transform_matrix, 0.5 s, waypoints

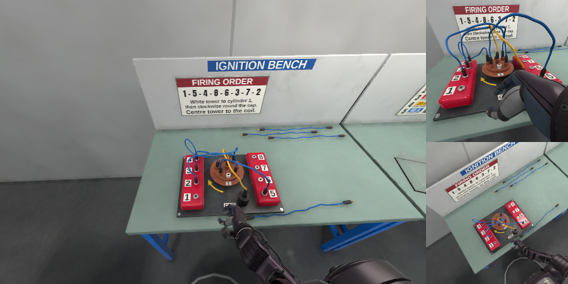R 348 -107 942, 41 53 -74, 79 -62 0, 17, tips 12 18 104, 13 60 105, 5 37 63, -8 34 55, -18 33 50. Base. Camera 129 -22 1569, 68 -15 -72, -22 -98 0
matrix: 0.459 0.786 0.413 0.348 0.581 -0.618 0.530 -0.107 0.672 -0.003 -0.740 0.942; gripper: 0.017; thumb: 0.012 0.018 0.104; index: 0.013 0.060 0.105; middle: 0.005 0.037 0.063; ring: -0.008 0.034 0.055; little: -0.018 0.033 0.050
base: 0.000 0.000 0.000

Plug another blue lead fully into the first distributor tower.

matrix: 0.212 0.964 0.158 0.347 0.738 -0.264 0.621 -0.215 0.641 -0.016 -0.768 0.928; thumb: 0.012 0.019 0.104; middle: 0.005 0.037 0.062; little: -0.018 0.033 0.049
